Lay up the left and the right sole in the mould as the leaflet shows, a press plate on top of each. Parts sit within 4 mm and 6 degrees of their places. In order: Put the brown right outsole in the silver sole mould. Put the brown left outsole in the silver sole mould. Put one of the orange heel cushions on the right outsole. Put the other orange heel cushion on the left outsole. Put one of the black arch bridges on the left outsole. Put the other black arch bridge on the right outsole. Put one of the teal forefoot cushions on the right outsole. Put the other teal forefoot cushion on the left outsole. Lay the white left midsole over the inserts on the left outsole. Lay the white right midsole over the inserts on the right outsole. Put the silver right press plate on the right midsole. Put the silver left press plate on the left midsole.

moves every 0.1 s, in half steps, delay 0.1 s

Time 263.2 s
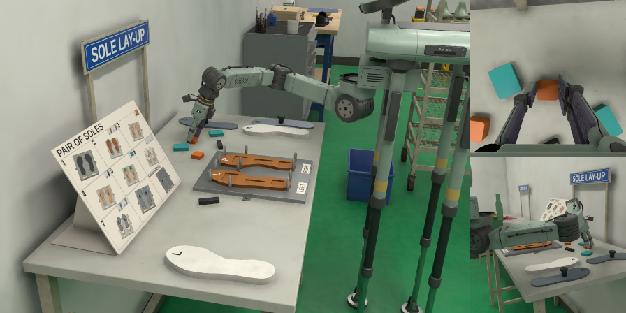C524 R459670688464593510529500596037e546626744

hold
R500488500
R501468498
R509438492501494498500e501462493
R524420483501488498500
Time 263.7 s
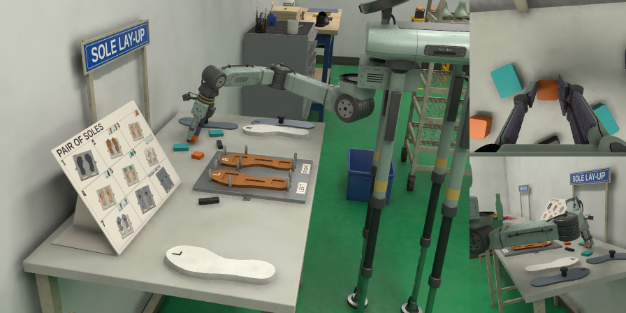C524 R460663687465593510527500596037e546623743

R547424466502474494500
R569438450500460490500
R585460440500450490500e514486511
R595480434500446490500e515496514
R599492432499444492500e510510513
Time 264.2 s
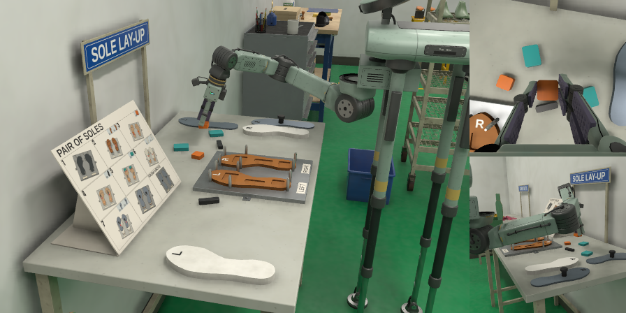C524 R476650676468595501497498600037e549617745

R596498433499444492500e504516508
R597500431497444495500e501518506
R596502433497444498500e498520503
R596504433496444499500e494524501
R596508433496444499500e489524494
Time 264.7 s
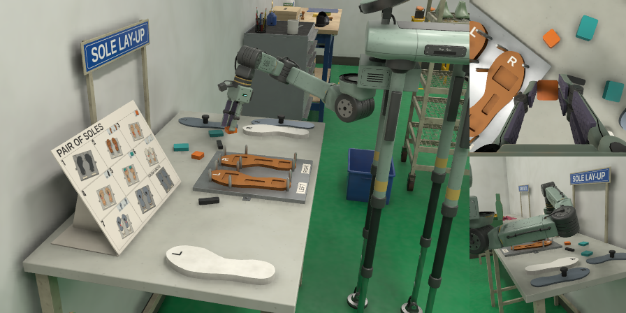C524 R501649659475596485449499586037e549621746

R597510431494444501500e486526492
R597512431495444503500e480532487
R595512430493444505500e475532480
R594514431492446507500e474528477
R591516436491450508500e476526476
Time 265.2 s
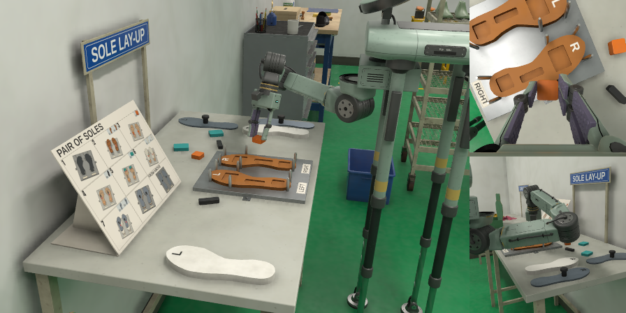C524 R526651641482594471414499551037e544628742

R584516441491454508500e475524473
R559512457493466505500e480518477
R537506473495478503500
R520502485496488502500
hold
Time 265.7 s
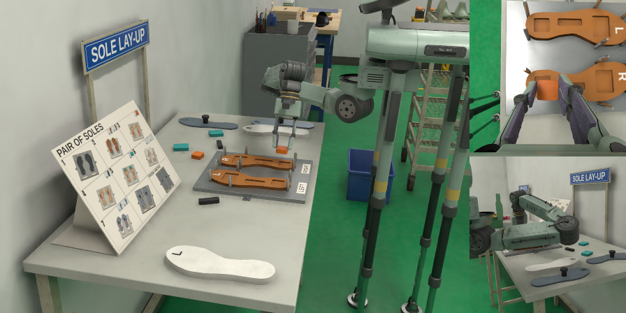C524 R542654629487591460402496522037e539632737

hold
hold
R499504494
R499510489
R499522489
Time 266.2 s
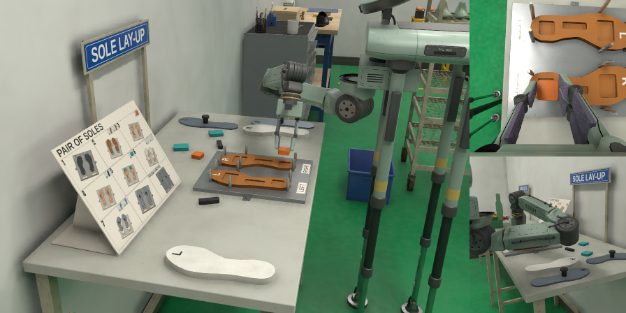C524 R543655628488591460402496521037e539632736

R499534494
R500538497
R500530500
R500520500
R502512501
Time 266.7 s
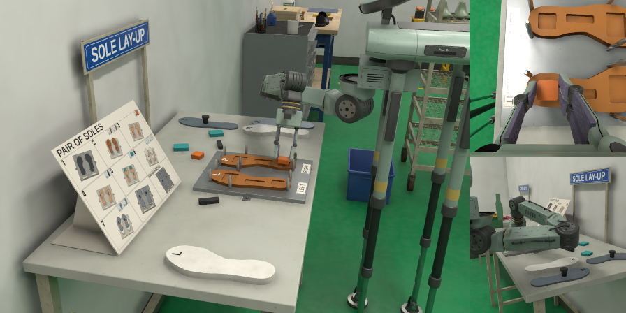C524 R543663627488591460402496521037e539637736

R503504502
R506502505
R503504502502500497500e500494503
R500506500505498494500
R497512498506500492500
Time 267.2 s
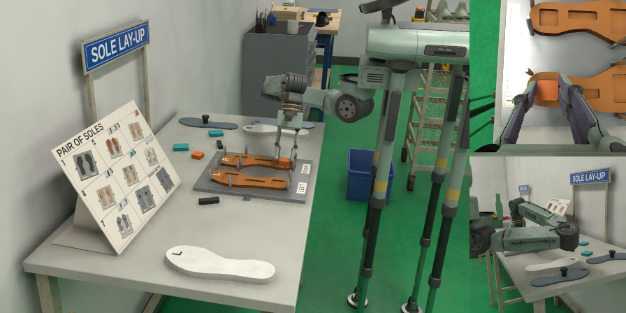C524 R543664627489591461402497520037e539636736

R497518498506500492500
R497526495
R498530496
R498530496
hold
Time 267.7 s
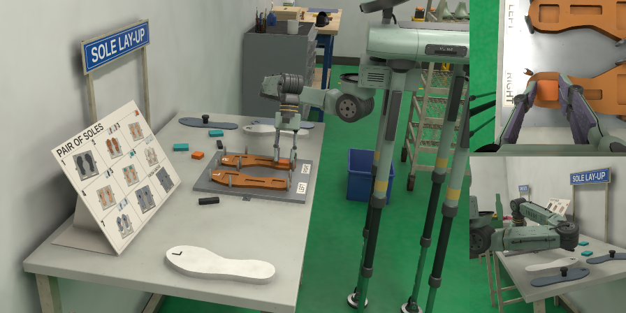C524 R543665627492593463402500520037e538637735

hold
R498518499503500500507
R498508499503500500510
R500504500501500498508
hold
R500500500500500500500
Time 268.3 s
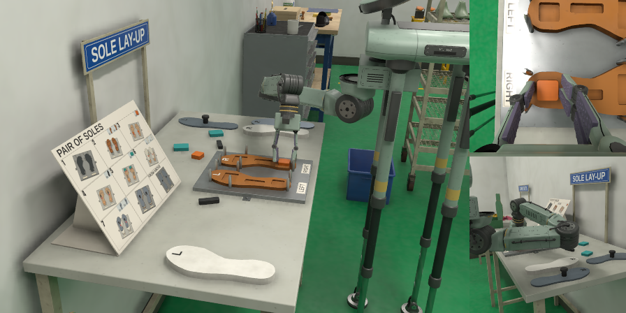C524 R543665627493593463402500520046e538637735

R499496502
R499486502
R498472499
R497450500501508498500e496460492
R492436504502518497512e499442492
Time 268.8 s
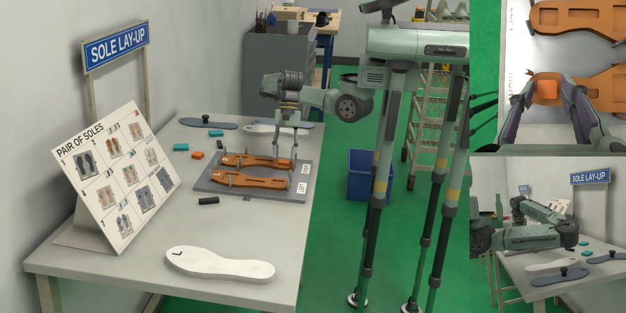C524 R542660627492593464403501522045e537633734

R480448510505536497500e504436498
R467472513507554495500e507440498
R455490518507562495500e510448500
R446494521505564497500e512454501
R436498524505566497500e511456499
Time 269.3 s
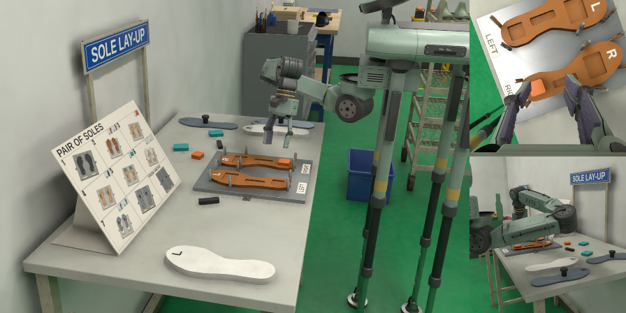C524 R531652632481595477427502568057e539618733

R427502525504566498500e510462497
R419504526503564500500e507468495
R411508527503564500500e503472490
R405512527503562502500e500474487
R400514531503562505500e497480485
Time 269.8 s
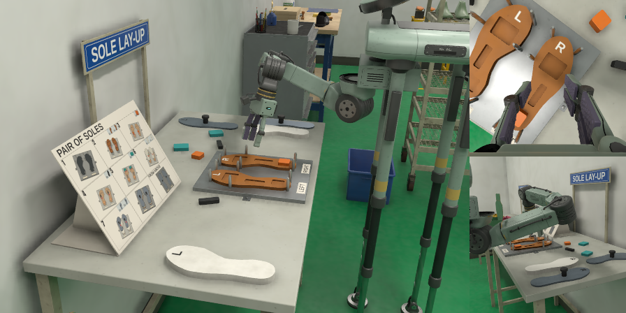C524 R508654639473596494477500597057e540609731

R401514529502556507500e494486482
R398516530502556507500e489492479
R399516528501552508500e485494473
R399518528501548508500e484498472
R407518524501542508500e484502472
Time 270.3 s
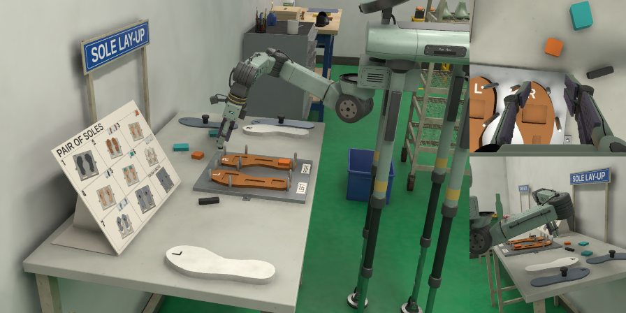C524 R484657646468595508522499598057e537607725

R420516521501536508500e484504472
R439512516501526508500
R463508509501514506500
R482504504500506503500
hold
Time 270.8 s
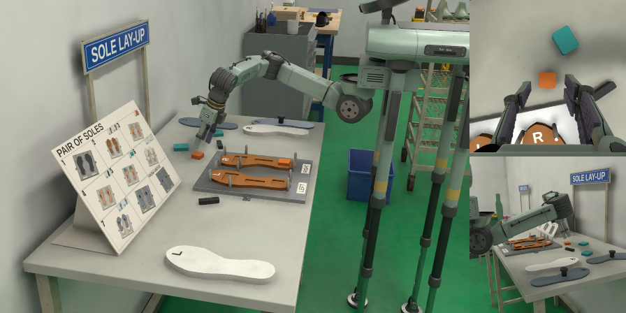C524 R470660650467593516542499591057e534608720

hold
hold
hold
hold
R499508502500502500500
R496518502
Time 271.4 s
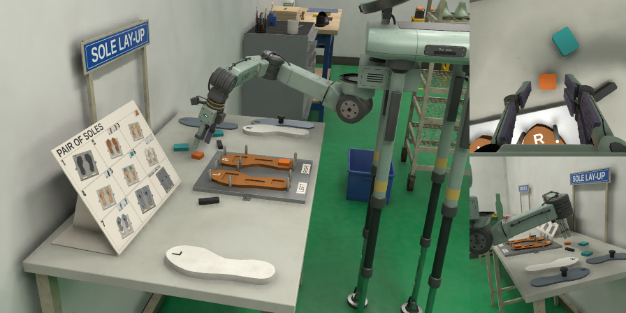C524 R470661650466593516542500591057e534609720

R489532504500502500500
R485538506
R488536506
R492528504500500500469
R495516503
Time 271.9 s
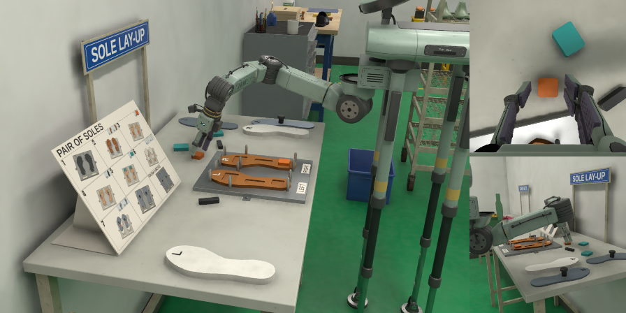C524 R468669651467593516543499590057e532613720

R496508502
hold
hold
hold
hold
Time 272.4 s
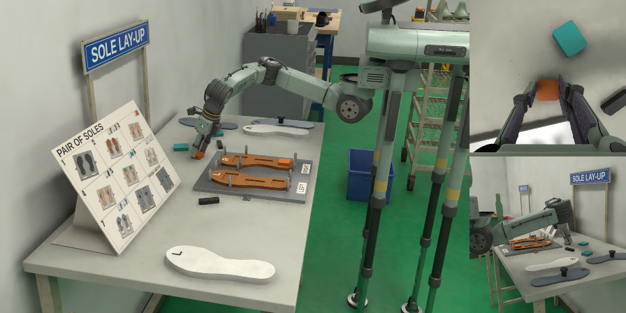C524 R467670652467593516543499590037e532614720

hold
R500488500e504488501
R503472500e506480499
R507446495498496499500e507474498
R514428488500490497500e510468497
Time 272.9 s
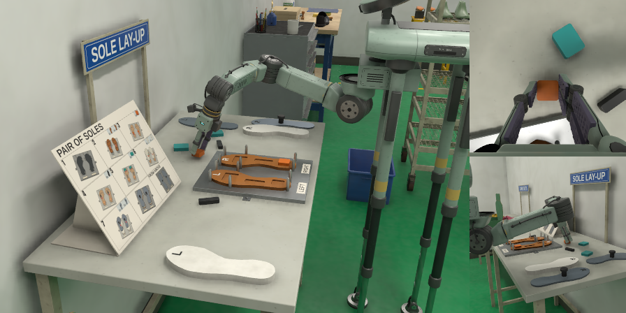C524 R468664651467593516542500591037e533611720

R532424472501476493500e509468495
R551434454502462491500e506474492
R563460442500452490500e502486494
R566478438500448490500e498498496
R568490439499448492500e495508496
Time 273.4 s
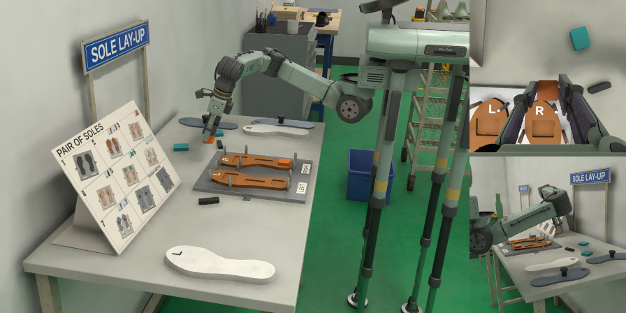C524 R481650639470595505508497600037e534605719

R569496437499446492500e494510495
R571498436498446493500e492512491
R569500437497446495500e490514490
R568504439497446498500e489518489
R569504437496446499500e488516486
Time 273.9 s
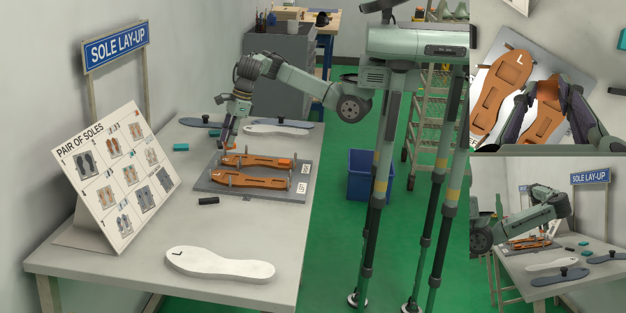C524 R499650623475596490460499592037e532608716

R569506437494446501500
R569506437495446503500
R568508439495448503500
R569510437493446505500e485520473
R569512437492446507500e487518475
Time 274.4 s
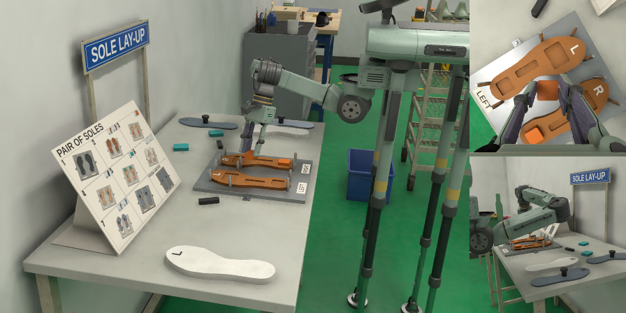C524 R518651606481595474421501562037e528614710

R570514440493448509500
R566514442493452509500
R558512449493458509500
R541510464494470508500
R526506477495480506500
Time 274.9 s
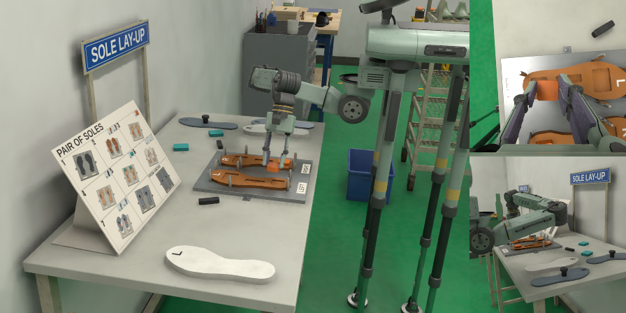C524 R533655592485591462404495526037e525619702

R510502490
R505500497498496499500
Re502494504
hold
hold
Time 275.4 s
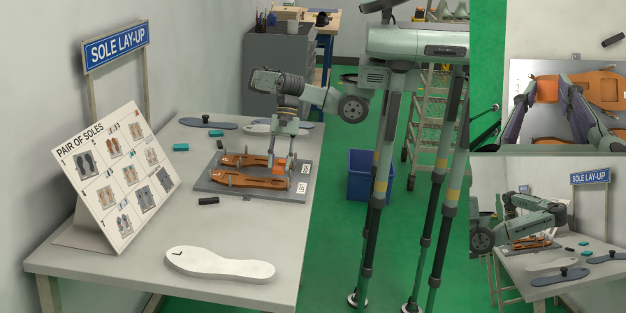C524 R535655591487591460402495521037e525619702

hold
R497514500
R497528500
R499540502
R500538500
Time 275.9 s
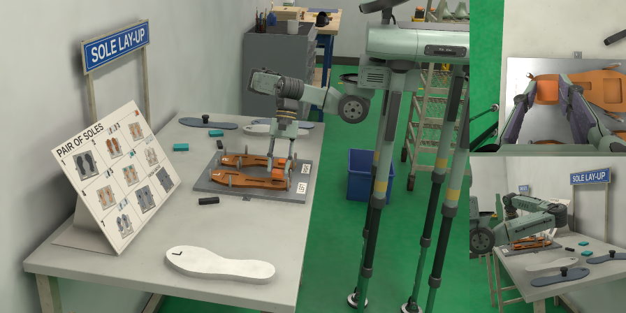C524 R535660591487591460402495522037e524622702

R500528500
R500514500
R503506502
R506502505
R505502504502502497500
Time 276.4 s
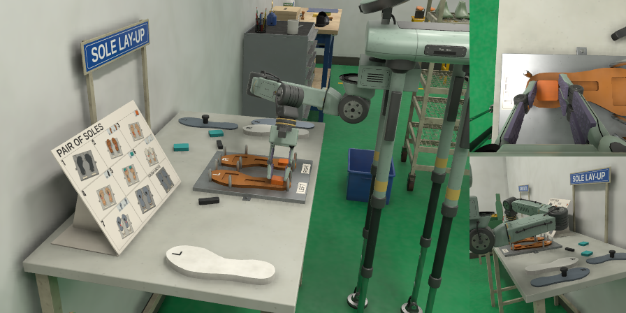C524 R535664591487591460402495521037e524624703

R500504500505502494500
R498512496506500492500
R497518495506500492500
R497526495
R497532495
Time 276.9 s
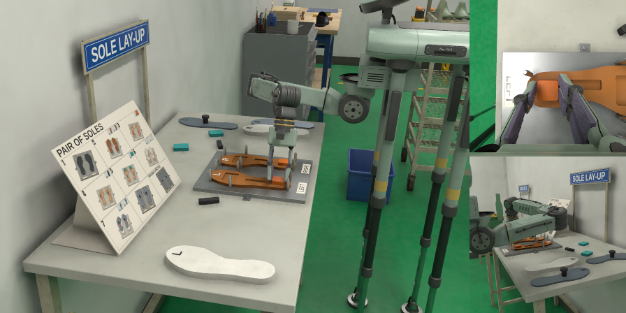C524 R535665591491593464403499522037e523625701

R498530496
hold
hold
R498518499501500498507
R498508499501500498510e500498503
R498504499500500497509e501498506
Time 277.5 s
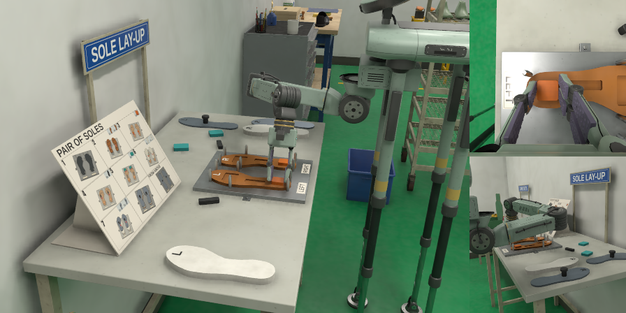C524 R535665591491593464403499522040e524624700

hold
R497500500
R499498502500498500500
R499488502
R499472502500500500500
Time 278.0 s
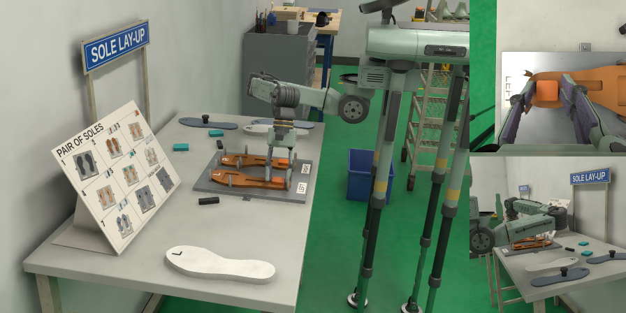C524 R535664591492593464402500522046e524624701

R492448504500506500500
R483434512503510500500
R462432526503520500500e512458514
R445440538504528498492e515460527
R438456543504532498500e515468530
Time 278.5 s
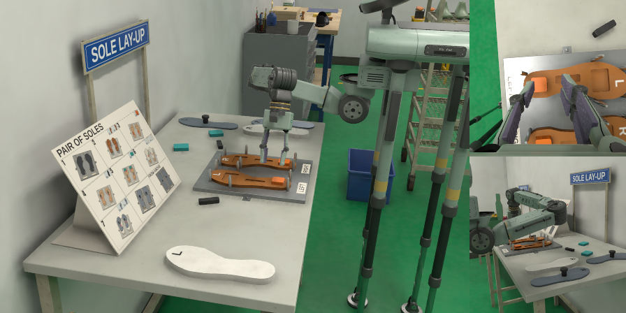C524 R527649596488594467406500535045e526615703

R436468546504534498500e515474530
R436478546503534500500e513482528
R436484546503534500500e513484525
R436490544503534500500e512486524
R436496544502534501500e511488521
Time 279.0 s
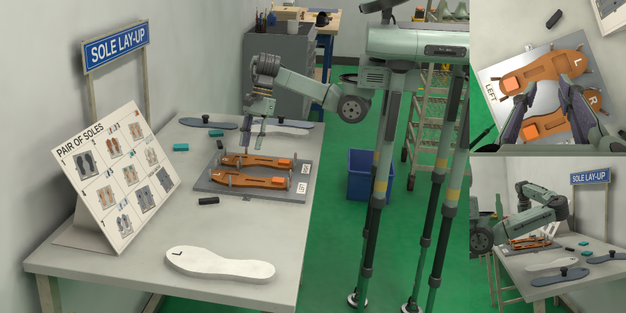C524 R510643608480595474421500562038e529610711

R436500546502534501500e512492524
R437504545500534503500e511494521
R442508541500532503500e508498519
R449510536500528503500e506500515
R463510527499520502500e504500511
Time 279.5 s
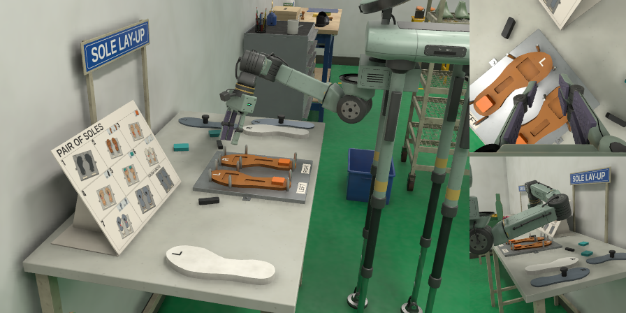C524 R494645620472594482444499583038e532609716

R476506517499514502500
R488502509
hold
hold
hold
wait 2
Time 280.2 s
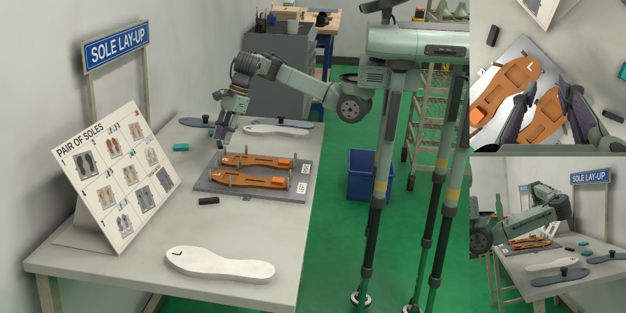C524 R491645622471594483448499585038e532609717

B498503500
B496509500
B493516500
B490522500
B488527500
R501500498 B486531499
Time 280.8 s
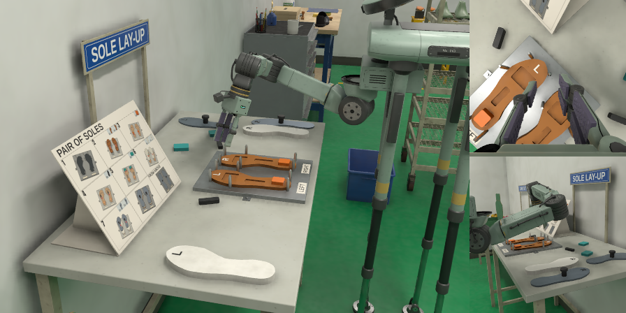C524 R493645614471594483448499585038e534609708

B484536499
B482539500
B481540500
B481541500
B480543499
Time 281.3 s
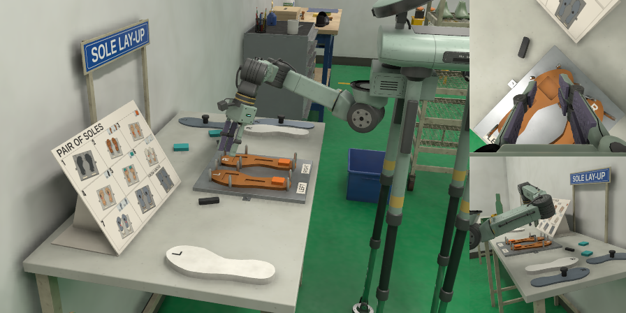C524 R497645593471594483448499585038e538609686

B481542500
B482541500
B483538500
B484534499
B487529499
